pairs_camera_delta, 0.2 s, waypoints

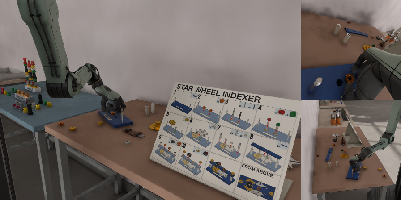R -201 75 1280, 1 96 27, 96 7 -27, 20, tips 22 29 129, 23 83 130, 8 52 89, -13 48 79. Base. Camera 442, -1 -96 -27

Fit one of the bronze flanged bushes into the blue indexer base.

position x=+0 y=+0 z=+2 grip=+1 thumb thumb_x=+0 thumb_y=-1 thumb_z=+0 index index_x=+0 index_y=+0 index_z=+0 middle middle_x=+0 middle_y=+0 middle_z=+0 ring ring_x=+0 ring_y=+0 ring_z=+0 | base forward=+0 left=+0 turn_left=+0.0
